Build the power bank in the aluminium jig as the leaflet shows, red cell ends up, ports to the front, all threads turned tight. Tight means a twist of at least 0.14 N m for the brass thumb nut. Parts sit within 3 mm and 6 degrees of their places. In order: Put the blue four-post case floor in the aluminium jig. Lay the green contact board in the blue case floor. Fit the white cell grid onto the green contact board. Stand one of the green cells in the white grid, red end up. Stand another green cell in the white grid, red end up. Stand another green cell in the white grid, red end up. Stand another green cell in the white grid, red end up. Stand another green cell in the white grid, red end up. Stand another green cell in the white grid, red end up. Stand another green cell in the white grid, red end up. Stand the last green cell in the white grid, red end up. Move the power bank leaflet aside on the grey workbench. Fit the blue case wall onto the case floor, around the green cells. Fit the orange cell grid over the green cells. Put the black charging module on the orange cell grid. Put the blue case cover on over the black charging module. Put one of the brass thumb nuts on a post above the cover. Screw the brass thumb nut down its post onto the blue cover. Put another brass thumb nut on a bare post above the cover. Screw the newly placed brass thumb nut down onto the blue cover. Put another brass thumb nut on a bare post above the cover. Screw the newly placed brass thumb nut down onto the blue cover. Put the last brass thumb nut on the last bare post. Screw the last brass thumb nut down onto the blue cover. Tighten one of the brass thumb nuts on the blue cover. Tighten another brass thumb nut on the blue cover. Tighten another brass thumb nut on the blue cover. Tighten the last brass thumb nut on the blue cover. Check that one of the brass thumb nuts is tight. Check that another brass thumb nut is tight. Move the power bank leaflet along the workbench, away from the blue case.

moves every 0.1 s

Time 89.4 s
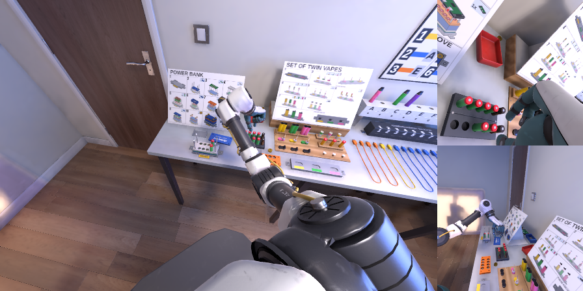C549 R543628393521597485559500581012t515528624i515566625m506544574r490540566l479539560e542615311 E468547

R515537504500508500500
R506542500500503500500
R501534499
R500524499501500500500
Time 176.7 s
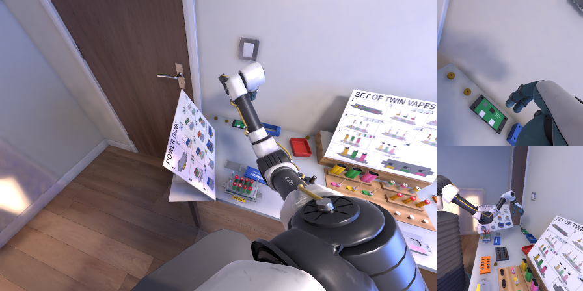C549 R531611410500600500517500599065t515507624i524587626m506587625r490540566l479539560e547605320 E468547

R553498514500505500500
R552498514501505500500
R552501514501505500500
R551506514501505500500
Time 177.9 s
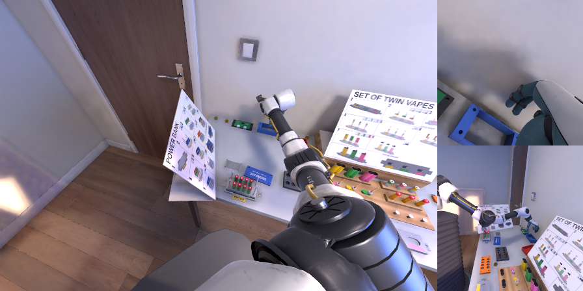C549 R573643423501600501531499595063t515507624i524587626m506582626r490540566l479539560e565601319 E468547

R499522501m500509500
Rm500510499
R499501502498500501500
Rm500510499
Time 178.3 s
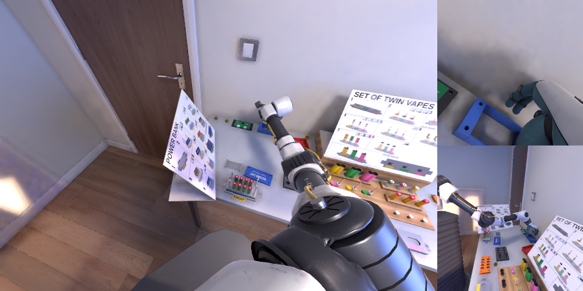C549 R573648423501600502531498595064t515506624i524587626m506583626r490540566l479539560e564603318 E468547

hold
Rm500511499
hold
Rm499511498
Rm499511498
R499504503
R500513503498500501500m499512498
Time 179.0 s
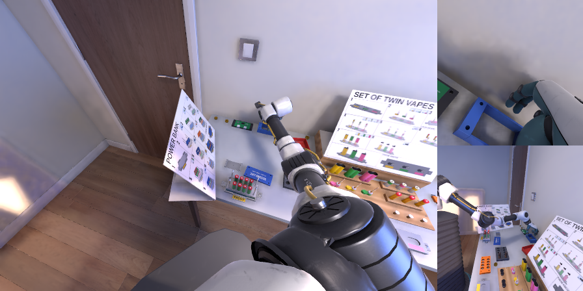C549 R573648423501600503531497595065t515506624i524587626m506585625r490540566l479539560e564603318 E468547

R500519502
R500520503496500501500m500511498
R499514503t500506500i500496500m500498500
Rm500496500
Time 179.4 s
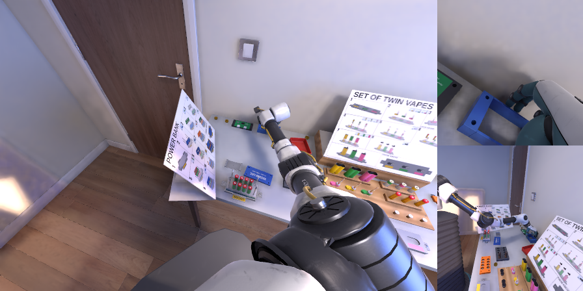C549 R573655423501600504532496595064t515507624i524586626m506587625r490540566l479539560e562604318 E468547

R499503503t500506501i500496500m501495501
Rt499500500i500495500m500495500
Ri500495500m500502500
Rt500499500i500495500
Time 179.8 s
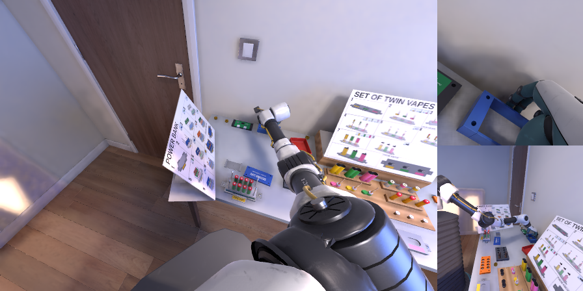C549 R573656422501600502532498595056t515509624i524581626m506579626r490540566l479539560e561604318 E468547

Ri500495500
Rt500505500i500499499m501498499
Rt501511500i500498500m501495499r500501498l500500498
Rt501516499i499496499m500494499r500500497l501500497
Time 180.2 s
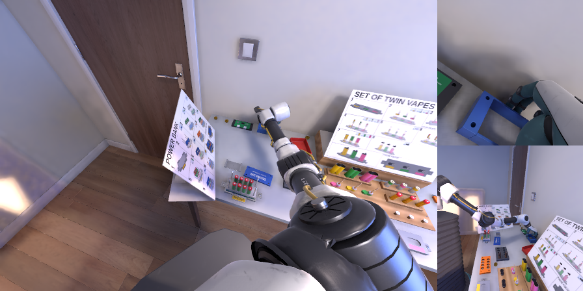C549 R573656422500600501532499595054t515509624i524578625m506578625r490540565l479539559e560604318 E468547

Rt501516499i499495500
Ri499494500m500494499r500500497l501501497
Rr500500497
Rt500515499i500493499r500500497l500500498
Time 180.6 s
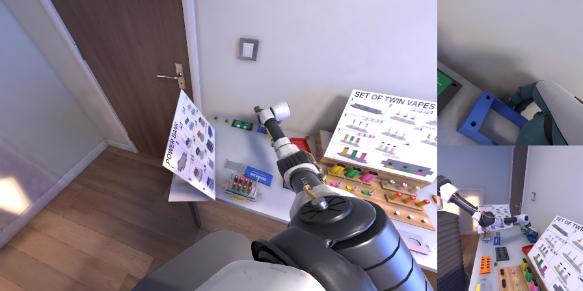C549 R573656422500600501532499595053t515509624i523578626m506578626r490540561l479540555e560603318 E468547

Ri500494499r500500497l500500498
R498497499
R497485499r500501497l500501498
R496470499
R491456498
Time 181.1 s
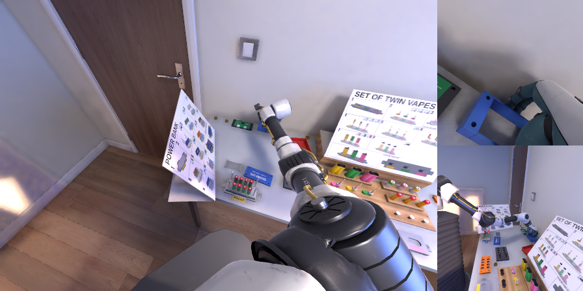C549 R573651422500600500532500595053t515509624i524578626m506578626r491541558l479541553e562603317 E468547

R485451495500499500500r499501499l500501498
R475453492500497500500
R466461490500496500500
R457471489500496500500m500493498r500501499
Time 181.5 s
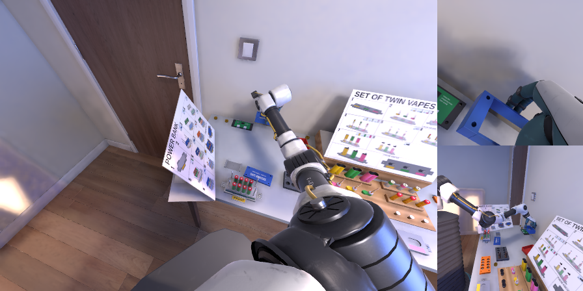C549 R564633420500600501529499596053t515510625i524578626m506578626r490542557l478542551e565602317 E468547

R452480488500496500500
R450490487499496500500
R448495486500495500500
R448498486500495500500
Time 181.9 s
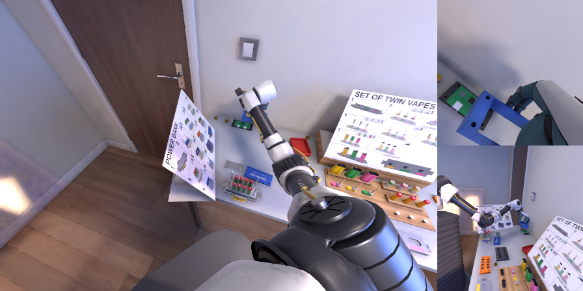C549 R544629415501600501523499597053t515510625i524578626m506578625r490542556l478542551e555607316 E468547

R449498487500495500500
R450497487500495501500
R451498487500495501500
R459498489500496500500
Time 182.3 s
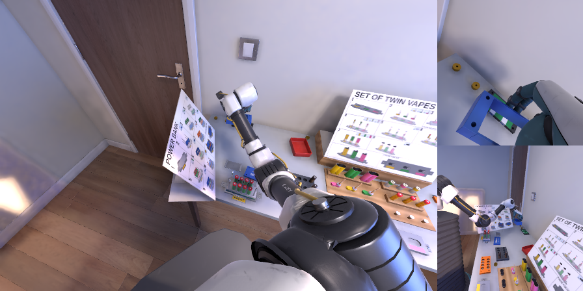C549 R524629410500600501516499599053t515510625i524578626m506578625r490542556l478542551e541612314 E468547

R468498491
R483498494500499500500
hold
R500498499
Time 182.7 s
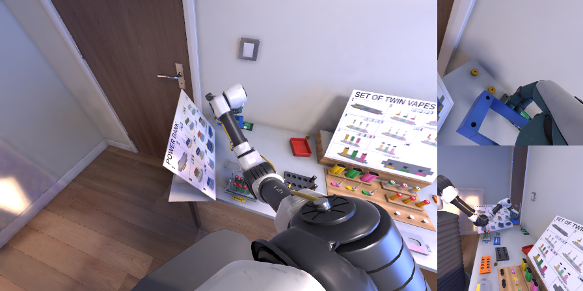C549 R515629408500600501514499599053t515510625i524578626m506578625r490542556l478542551e534613313 E468547

hold
hold
Rt502515498r500501500
hold
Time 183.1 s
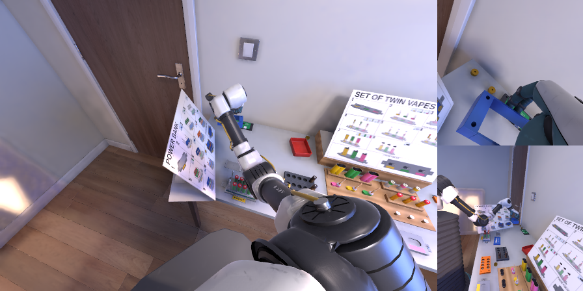C549 R515629408500600501514499599053t515510624i524578626m506578625r490543556l478542551e534613313 E468547

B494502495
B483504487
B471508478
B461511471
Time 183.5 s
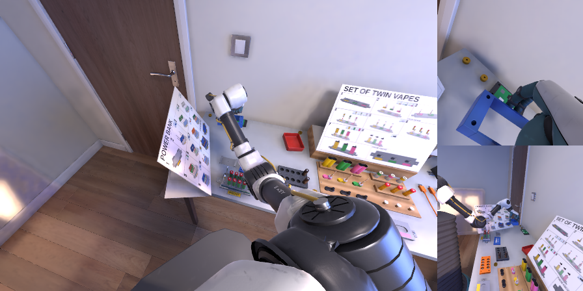C549 R516629406500600501514499599053t516510624i524578626m506578625r490543556l478542551e534614313 E468547

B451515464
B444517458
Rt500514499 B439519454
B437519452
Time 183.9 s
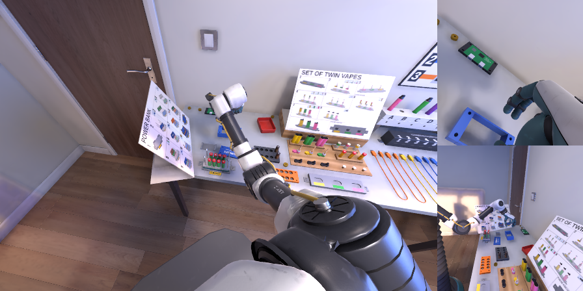C549 R515628407500600501514499599040t516519623i524574625m506573624r490543556l478542551e534614313 E468547

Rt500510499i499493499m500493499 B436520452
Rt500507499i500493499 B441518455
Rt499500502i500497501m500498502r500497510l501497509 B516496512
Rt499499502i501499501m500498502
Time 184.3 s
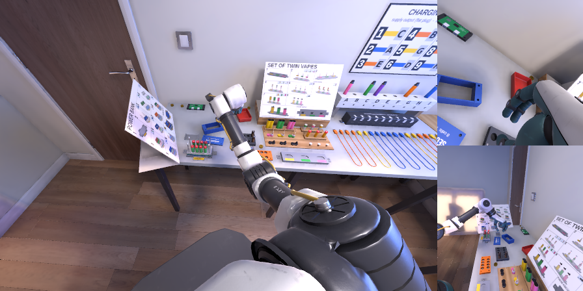C546 R514622415499600506513495599026t516526624i523567625m506568625r490541561l479539555e532615326 E468547

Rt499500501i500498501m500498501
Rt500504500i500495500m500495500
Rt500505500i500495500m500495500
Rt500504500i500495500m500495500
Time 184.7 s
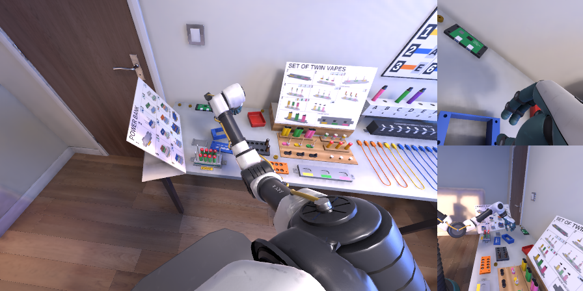C550 R515631406501600499514501599018t515530624i524563625m506562625r490540566l479539560e535612307 E468547

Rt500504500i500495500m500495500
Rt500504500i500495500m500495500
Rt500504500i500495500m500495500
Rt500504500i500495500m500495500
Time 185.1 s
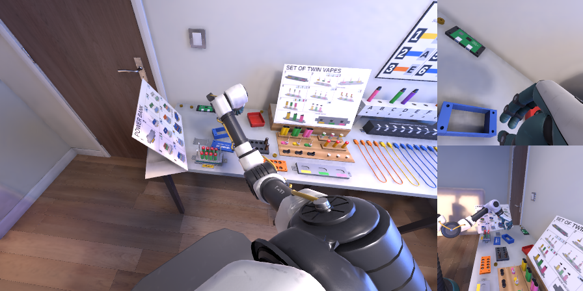C549 R516628409500600501514499599008t516534624i524557626m506556625r490540566l479539560e534614315 E468547

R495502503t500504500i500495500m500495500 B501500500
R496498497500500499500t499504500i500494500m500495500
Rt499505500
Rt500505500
